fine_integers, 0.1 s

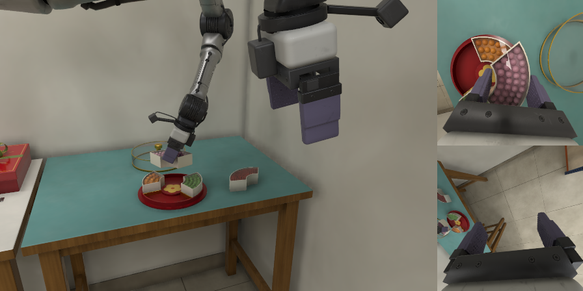R 558 -61 1219, 5 26 -96, 79 -60 -12, 94. L -37 221 914, -33 -29 -90, -65 76 0, 63. Base. Camera 736 -409 1317, -62 70 -35, 74 67 1
55781,-6148,121937,-26217,-12772,-2342,9400,-3715,22127,91365,9301,-25420,2180,6315,0,0,0

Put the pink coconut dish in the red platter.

55804,-6203,121959,-26222,-12774,-2335,9400,-3482,23547,90122,9376,-25436,2114,5864,-11,-25,3
